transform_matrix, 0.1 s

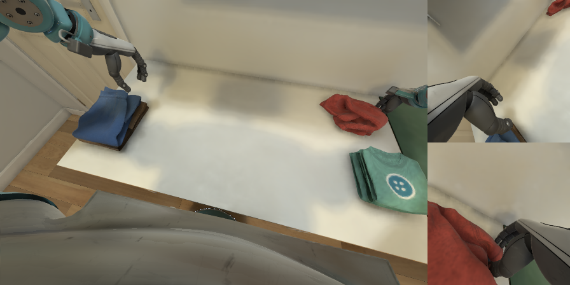R 674 -538 18, 3 -2 -100, 89 -46 4, 44, tips 15 18 124, 21 77 126, 4 77 125. L 469 309 172, -9 3 -100, -96 26 9, 42, tips 15 -19 124, 21 -75 125, 4 -76 125. Base. Head 12 62. Camera 178 13 453, 46 10 -88, 21 -98 0
right matrix: 0.457 0.889 0.033 0.674 0.890 -0.456 -0.024 -0.538 -0.006 0.040 -0.999 0.018; gripper: 0.044; thumb: 0.015 0.018 0.124; index: 0.021 0.077 0.126; middle: 0.004 0.077 0.125
left matrix: -0.257 -0.962 -0.090 0.469 -0.967 0.255 0.025 0.309 -0.001 0.093 -0.996 0.172; gripper: 0.042; thumb: 0.015 -0.019 0.124; index: 0.021 -0.075 0.125; middle: 0.004 -0.076 0.125
base: 0.000 0.000 0.000
head: 0.210 1.082

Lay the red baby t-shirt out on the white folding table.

right gripper: 0.036; thumb: 0.015 0.022 0.124; index: 0.021 0.071 0.126; middle: 0.004 0.072 0.125
left matrix: -0.255 -0.963 -0.091 0.469 -0.967 0.254 0.024 0.309 0.000 0.094 -0.996 0.172; thumb: 0.015 -0.018 0.124
